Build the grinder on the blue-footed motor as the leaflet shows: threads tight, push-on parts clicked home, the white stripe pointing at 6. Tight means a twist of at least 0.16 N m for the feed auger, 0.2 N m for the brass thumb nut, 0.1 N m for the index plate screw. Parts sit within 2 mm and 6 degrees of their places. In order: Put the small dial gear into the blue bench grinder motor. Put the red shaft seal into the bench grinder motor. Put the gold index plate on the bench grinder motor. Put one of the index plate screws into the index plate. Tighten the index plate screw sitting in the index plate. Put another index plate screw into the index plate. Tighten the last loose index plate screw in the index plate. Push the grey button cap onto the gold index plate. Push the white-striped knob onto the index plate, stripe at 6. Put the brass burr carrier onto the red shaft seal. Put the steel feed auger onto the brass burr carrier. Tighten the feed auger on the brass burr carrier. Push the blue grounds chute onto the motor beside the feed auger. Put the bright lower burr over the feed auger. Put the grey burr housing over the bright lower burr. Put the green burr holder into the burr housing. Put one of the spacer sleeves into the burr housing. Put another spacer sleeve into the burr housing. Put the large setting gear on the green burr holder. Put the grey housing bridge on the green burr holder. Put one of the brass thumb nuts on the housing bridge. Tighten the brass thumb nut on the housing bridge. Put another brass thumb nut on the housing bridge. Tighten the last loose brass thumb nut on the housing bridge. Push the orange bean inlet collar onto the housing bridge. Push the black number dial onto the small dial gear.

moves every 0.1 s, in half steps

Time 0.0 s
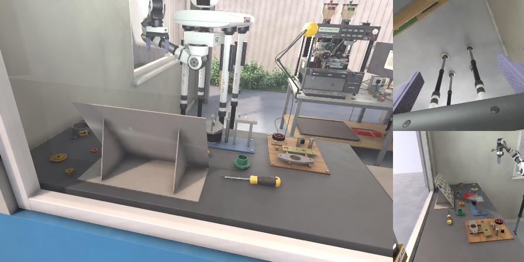C525 R447546605500600500412500547110e423530681

hold
B503500502
B512500507
B526499514
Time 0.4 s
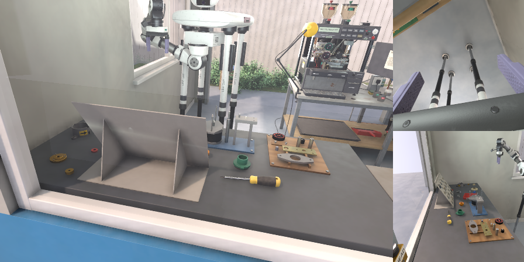C525 R447546602500600500411500546110e423530679

B539499521
B550499527
B558499532
B564499536
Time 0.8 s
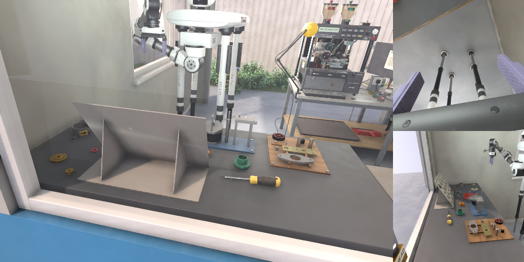C525 R446546577500600500408500539110e416530655

B568499538
B569499538
B567499537
B561500534
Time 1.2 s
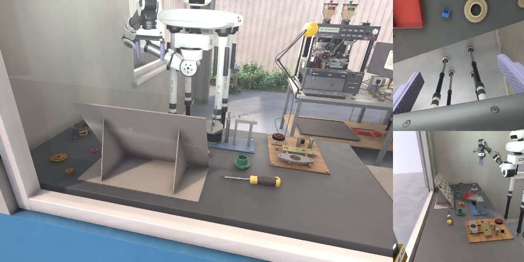C525 R447546544500600500404500529110e409530618

B554500530
B545499525
B534499519
B521499512
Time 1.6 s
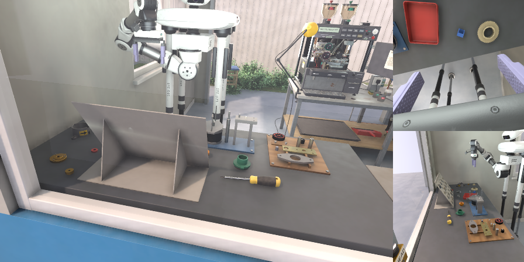C525 R450546523500600501403500522110e407530592

hold
hold
hold
hold
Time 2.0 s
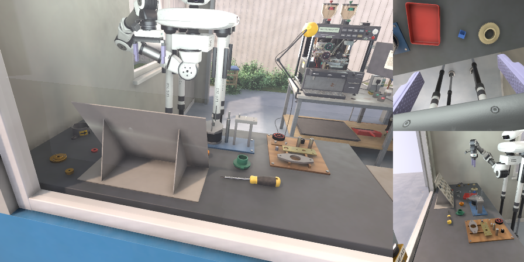C525 R450546523500600500402500522110e407530589

hold
hold
hold
E497502
E480512
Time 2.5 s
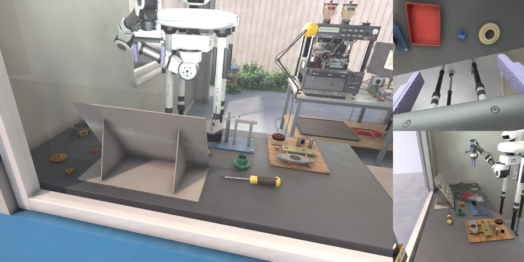C525 R450546522500600500402500522110e407530589

E454527
E433539
E432539
E452527
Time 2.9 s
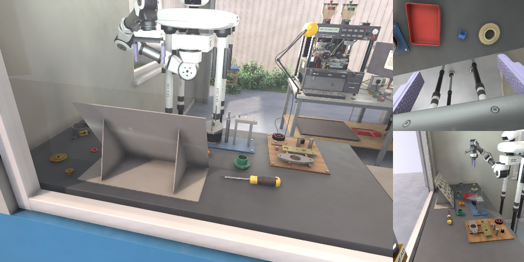C525 R450546522500600500402500522110e407530589

hold
hold
hold
hold
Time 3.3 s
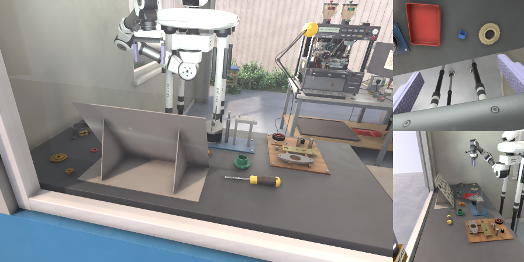C525 R450546522500600500402500522110e407530589

hold
hold
R483508509500508500500e504494530
R461520518500516500500e510488565
R433534531500528500500e519484602
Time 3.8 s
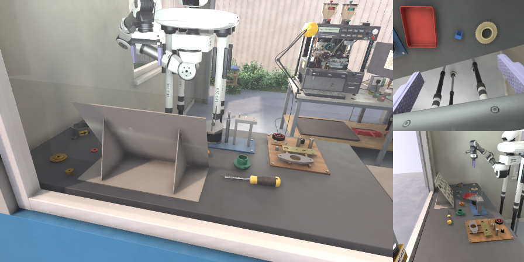C525 R445549525500600500404500529110e408529595

R412544541500538500460e523496612
R396550550500546500460e530498616
R388554554500548500460e528514605
R384556555500548500460e523526587
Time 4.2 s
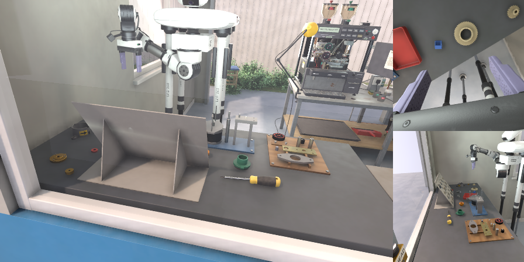C525 R424559535500600500418500558080e413529618

R386558554498548500460e517538570
R386558552500550502460e528510564
R386558552500550502460e530500553
R390564553500548502500e522510543
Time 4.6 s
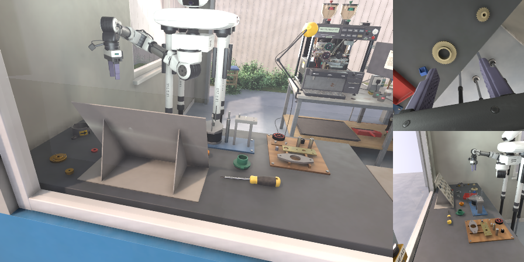C525 R401571546501600500443500582053e418533631

R396574550500544502500e508530533
R408590542500538502500e499544525
R423604533500532502500e494556520
R447614522500524500500e488570512
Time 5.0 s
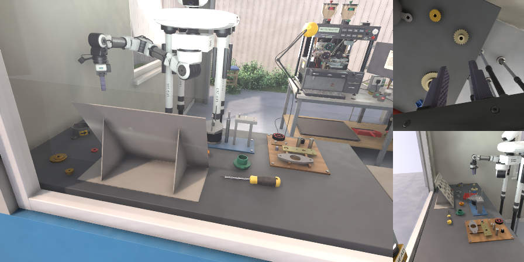C525 R383591554500600500466500594030e419541636

R466612515500514500500e488582510
R485592505500506502500e491570508
R496566501e494550503
R500536498e496530499
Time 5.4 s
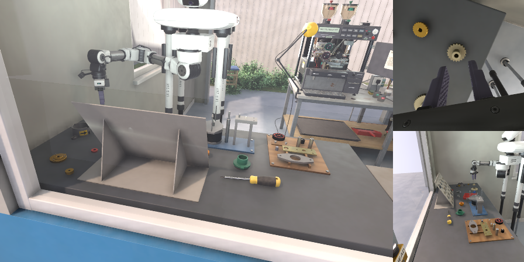C525 R380607556500600500470500595030e417555638

R500518498e498526502
R500506498
hold
R500500500
hold
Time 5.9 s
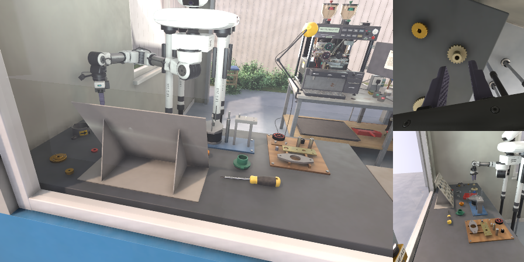C525 R380609555500600500470500595030e417558638

hold
hold
R502518500
R504540497
R506556497e498542502
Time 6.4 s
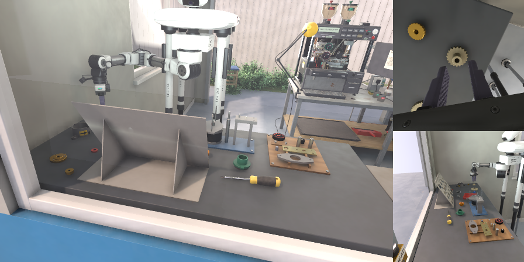C525 R381614555500600500470500595030e417560638

R506558497
R504552499e503546504
R502542500e502544500
R500528500e502534500
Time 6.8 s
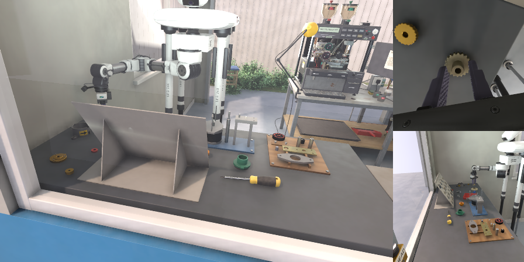C525 R381624555500600500470500595030e417569638

R500514500
R500506500
hold
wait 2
R500498500500500500470
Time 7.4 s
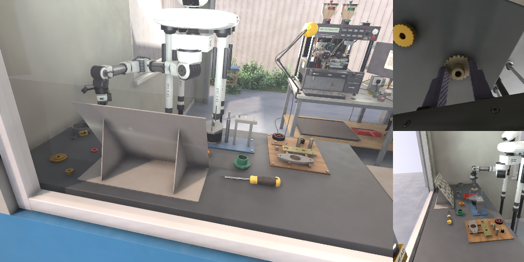C525 R381625555500600500470500595030e417571638

hold
R500500500
hold
hold
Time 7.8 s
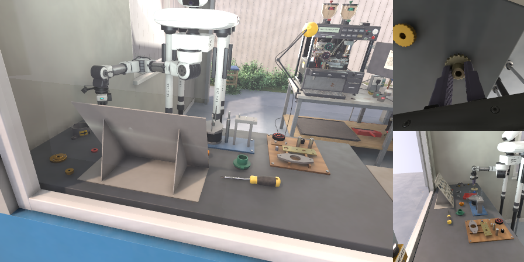C525 R381625555500600500470500595017e417571638

hold
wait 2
R502480500
R506458497
R523444483
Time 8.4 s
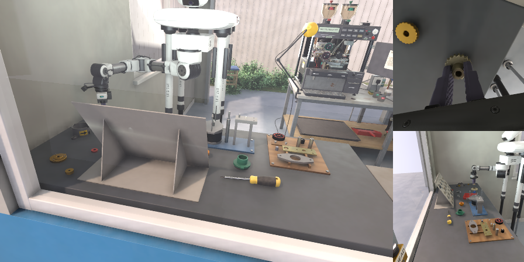C525 R382623555500600500470500595017e417569638

R547446469500502500500
R576456449500504500500
R596466435500504498500
R609472429500504498500
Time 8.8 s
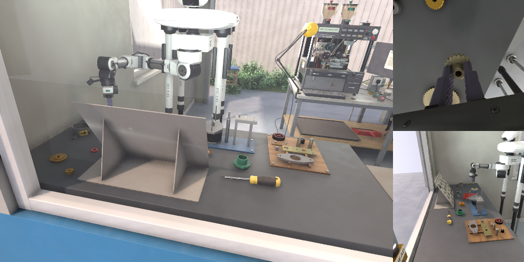C525 R396612545499600500472500596017e414564633

R611472428500504498500
R613470428500506498500e466484429
R612470426
R613472428500504500500
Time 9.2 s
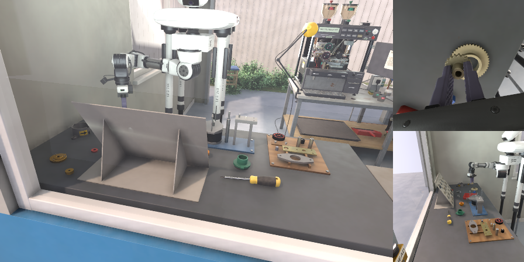C525 R418606531500600500475500597017e407560619

R615472431498504500500
R618472437498506498500
R619472441500506498500
R619472443500504498500
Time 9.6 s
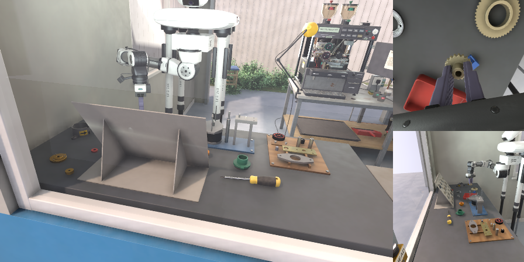C525 R442600518499600500479500598017e402552598

R622470446500504498500
R623470452500504498500
R626470458500504500500
R627472462500506498500
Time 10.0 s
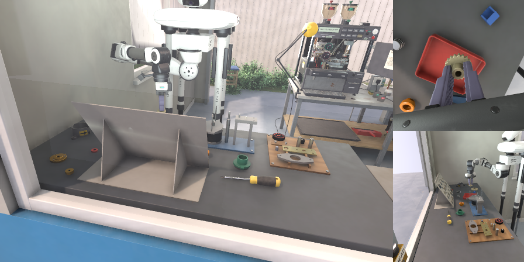C525 R464595509500600500481500598017e404543572

R630472465
R629472470498504498500
R631472473498504500500
R632472475500506498500e576468386
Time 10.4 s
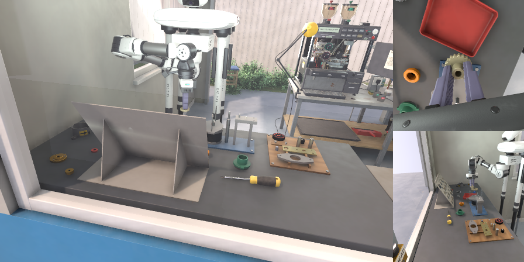C525 R493588502499600500485500599017e416533547

R632472475500506498500e582492383
R630472475500504498500e591492391
R628474478500504498500e599500398
R619476482500504500500e597506410
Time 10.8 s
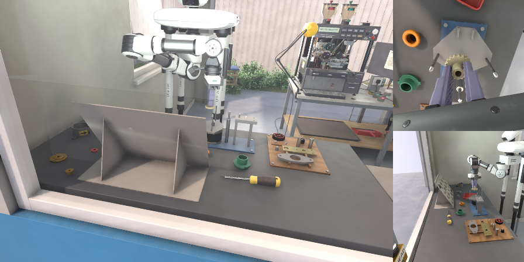C525 R520583497500600500489500599017e434531524

R605480484500504500500e591502430
R577492485
R549502491
R524510496
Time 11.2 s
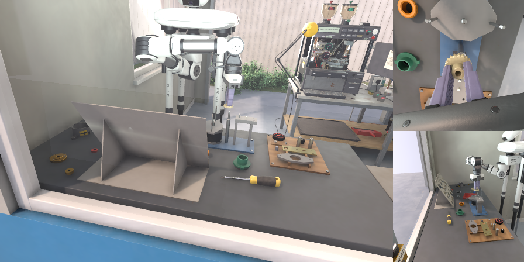C525 R537581494499600500490500600017e449531514

R508510499500502498500
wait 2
R500500500
hold
R500502500
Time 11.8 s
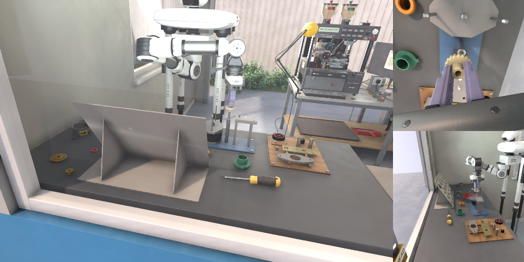C525 R538582494500600500491500600017e450531513

R499506504500498500500
R500510510
R500510510
hold
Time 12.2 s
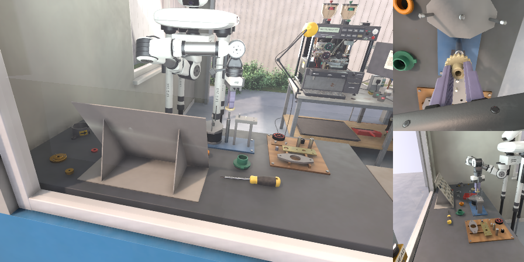C525 R538584495500600500490500600017e449532513

R500502502
hold
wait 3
R498504500
R498510500
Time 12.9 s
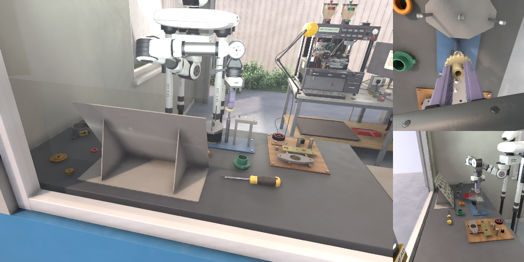C525 R538584496500600500490500600017e449532513

R500512500
R500512500
R500512500
R500512500
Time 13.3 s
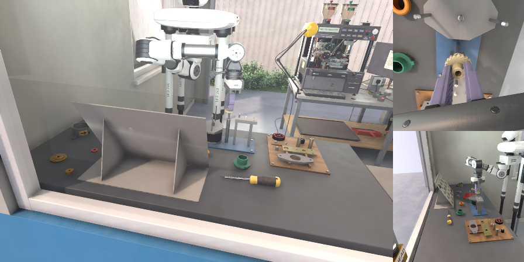C525 R538587496500600500491500600017e449533513

R500512500
R500510500
R500510500
R500512500
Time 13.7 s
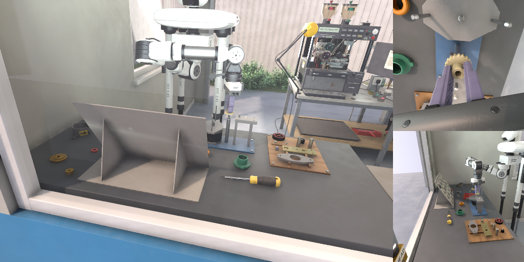C525 R538589496500600500490500600017e449534512

R500512500
R500512500
R500512500
R500512500
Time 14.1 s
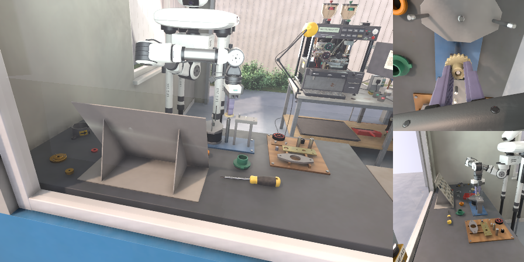C525 R538591496500600500491500600017e448535512

R500510500
R500510500
R500512500
R500512500
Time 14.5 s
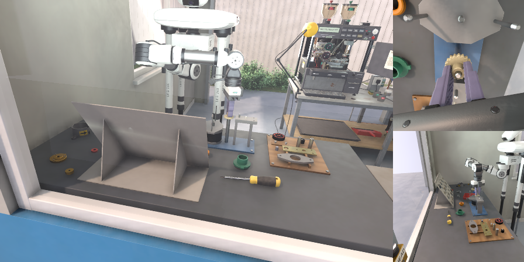C525 R538594496500600500491500600017e448536512

R500510500
R500508500
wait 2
R500502500500500500510
R500500500500500500507
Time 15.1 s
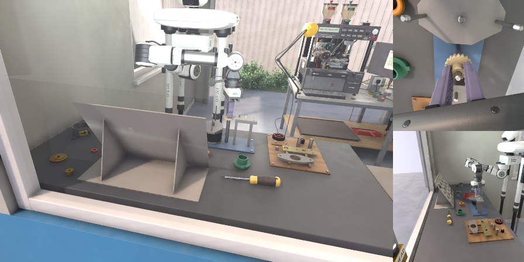C525 R538595496500600500491500600017e448536512

hold
hold
hold
hold
hold
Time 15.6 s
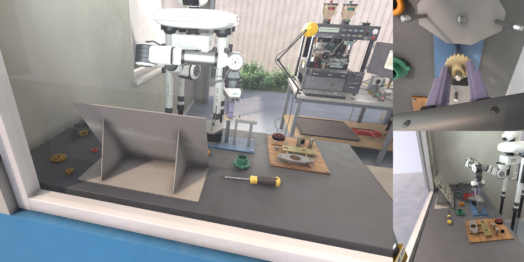C525 R538595496500600500491500600024e448536512

R500478500
R496454499
R479434496
R458432492
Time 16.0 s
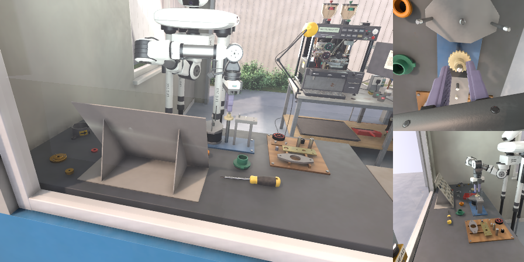C525 R535585495500600500491500600024e447533513

R426454486
R396484479
R373510475
R365522475500500502514
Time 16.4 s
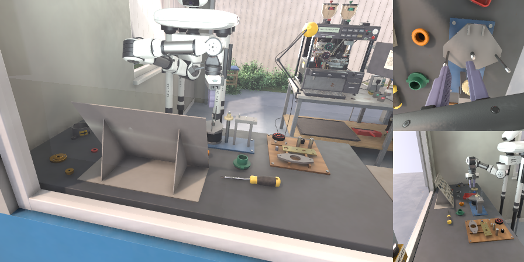C525 R513582491501600500491500600024e433535524

R363526475
R365526473
R365526473500500500500
R363526473
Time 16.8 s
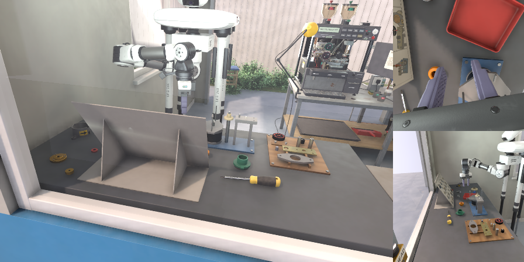C525 R486588485501600500490500600038e417543539

R363526473
R363526473
R363526473
R363526473
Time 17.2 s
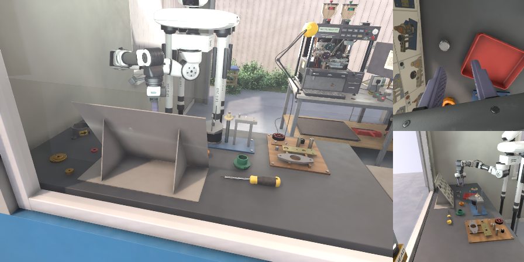C525 R458593480501600500490500600038e408549553

R365524473
R365524473
R365526473
R365526473
